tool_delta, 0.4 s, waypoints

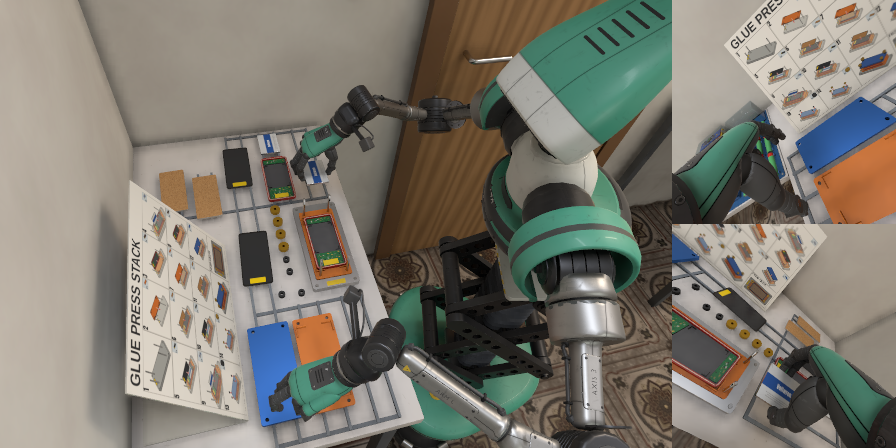R 2 846 830, -2 100 5, -97 -1 -26, 52, tips 15 14 124, 24 81 125, 6 81 125, -10 42 56, -22 42 51. L 6 828 272, 0 100 0, 97 0 24, 93, tips 16 7 124, 23 -101 125, 6 -101 125, -10 -40 66, -22 -39 60. Base. Camera 948, 5 78 62, 100 -6 0

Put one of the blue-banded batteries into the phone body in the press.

R635509495500500500485t500511499i500495500m500494499r500500501l500500500 L500500500t500501500m500500500r500500499l500500500 B500500500
